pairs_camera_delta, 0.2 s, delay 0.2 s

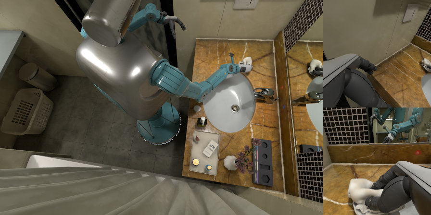R 584 -292 1146, 43 -36 83, 90 29 -33, 10, tips 17 29 125, 22 52 126, 5 56 124. L 116 -488 1068, 57 71 41, -56 70 -43, 96, tips 15 12 123, 21 -106 124, 4 -106 125. Base. Camera 1880, -13 -33 -93

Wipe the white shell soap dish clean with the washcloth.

R: position x=-7 y=-4 z=-11 rotation rx=-0.5 ry=-0.1 rz=+0.1 grip=-10 thumb thumb_x=+2 thumb_y=+37 thumb_z=-16 index index_x=-4 index_y=-27 index_z=-14 middle middle_x=-1 middle_y=-8 middle_z=-4 | L: position x=+1 y=+0 z=+0 thumb thumb_x=+0 thumb_y=+0 thumb_z=+0 | base forward=+0 left=+0 turn_left=+0.0
